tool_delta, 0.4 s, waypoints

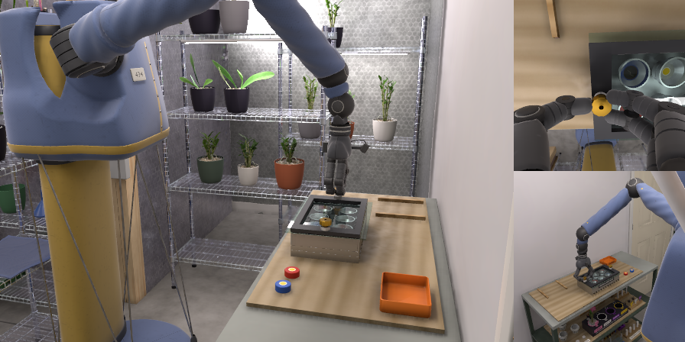R 240 442 1398, 0 100 -1, -37 -1 -93, 17, tips 0 -20 158, 15 19 159, -15 19 159. Base. Camera 551, 0 26 97, 100 1 0

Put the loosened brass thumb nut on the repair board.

R499501500500500405485t500509496i500495498m500494498 B500500500
